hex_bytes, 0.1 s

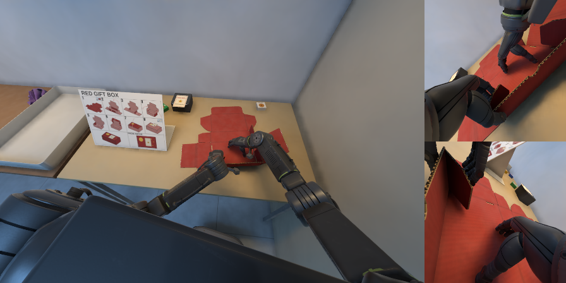R 134 679 429, 1 100 2, -78 -1 63, 81, tips 12 -10 103, 18 89 104, 3 90 106, -10 90 102, -23 87 86. L 33 635 336, 1 100 8, -5 8 -100, 24, tips 12 -19 104, 17 -61 105, 3 -50 105, -10 -49 102, -23 -53 92. Base. Head 16 54. Camera 1473, 0 81 59, 100 0 0

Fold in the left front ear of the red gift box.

80080080080080080000080080080080080080080080080080080080080080080080C7FE805800800800BF38057C07F37FF81E7FA8008008008007E48017FF7EC800800800800800800
